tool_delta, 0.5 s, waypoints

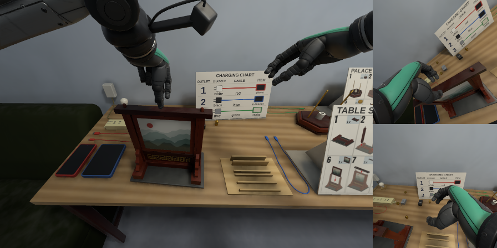R 231 121 349, -57 81 15, 23 -1 97, 45, tips 15 17 125, 24 77 126, 6 77 125, -10 41 66, -22 39 59. L -63 165 309, -2 100 4, -6 4 -100, 30, tips 16 -23 125, 24 -68 126, 6 -68 126, -10 -42 56, -22 -42 51. Base. Head 0 30. Camera 1275, 0 63 78, 100 0 0

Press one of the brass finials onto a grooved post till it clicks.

R478566593502478492501t500499500i500500500m500500500r500500500l500500500 L461483462504538483509t499503500i500495500m500495499r500502508l500502507 B500500500
